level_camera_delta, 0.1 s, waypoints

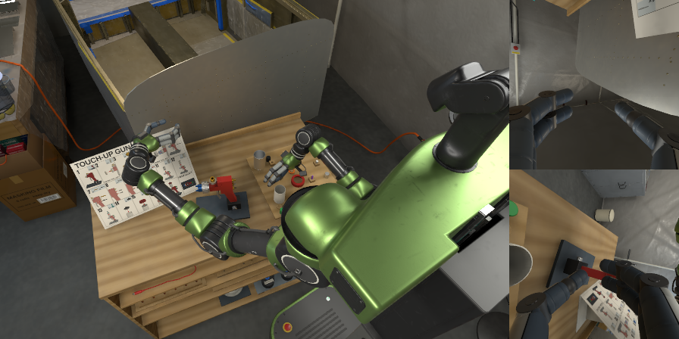R 50 1027 732, -71 47 -53, -28 -87 -39, 15, tips 0 -17 146, 12 15 147, -12 16 147. L -315 818 835, 55 11 83, -84 4 55, 51, tips 0 34 145, 12 -33 146, -12 -34 146. Base. Camera 2066, -1 79 61, 100 1 0

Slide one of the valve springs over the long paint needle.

R550520500565447473501t500500500i500500500m500500500 L500500500500500500499t500500500i500500500m500500500 B500500500
